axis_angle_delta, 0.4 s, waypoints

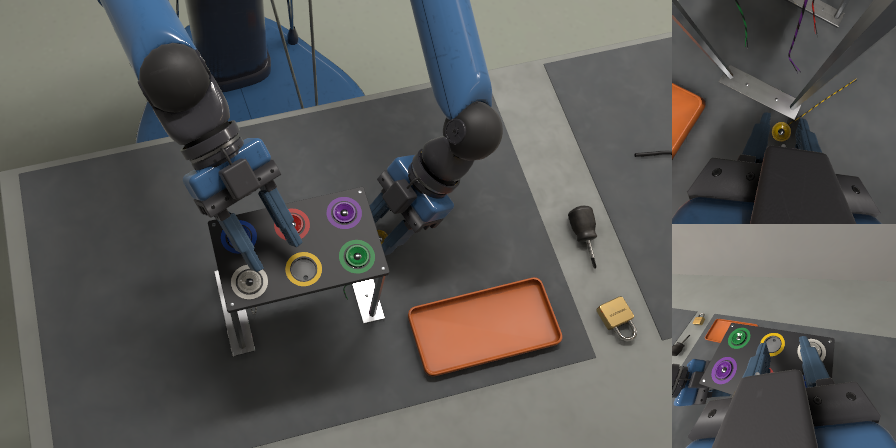R 679 -120 218, 78 24 -57, 29 -96 0, 44. L 630 46 24, 13 -56 -82, -97 -22 0, 38. Camera 1042 -199 1128, -37 16 -91, 33 94 3

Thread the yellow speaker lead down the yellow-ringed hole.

right position: 0.0 0.0 0.0
left position: 0.0 0.0 -0.3; rotation: 0.80 -0.42 0.44 0.1; gripper: 0.0
